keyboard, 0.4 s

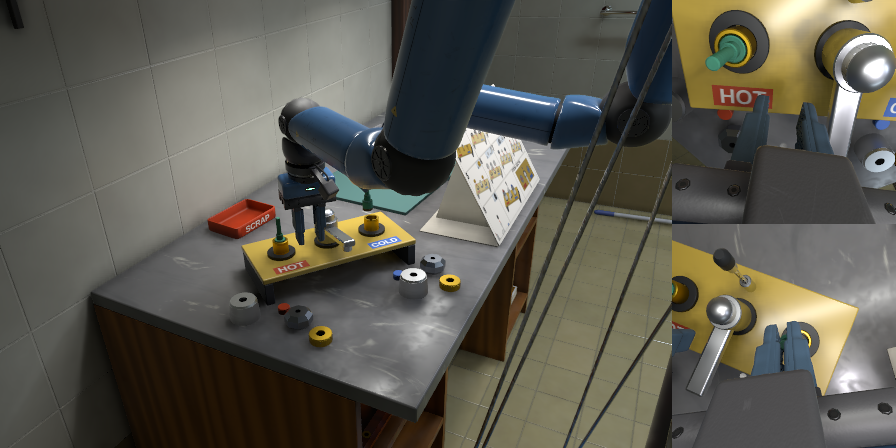R 38 430 1027, -46 83 33, 58 0 81, 7. L -74 489 929, -2 100 7, 95 0 30, 28. Base. Camera 601, -2 45 89, 100 5 0

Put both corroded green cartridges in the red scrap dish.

R> a18 f20 s48 e5 x7 L> a22 r51 w11 i13 q3 j5 B -1 0 0.0
